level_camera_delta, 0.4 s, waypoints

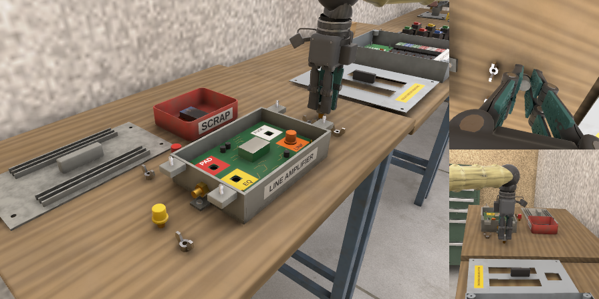R 210 313 705, 0 100 0, 68 0 74, 14. Camera 352, -1 52 85, 100 1 0

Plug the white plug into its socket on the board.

R471452471500500500486
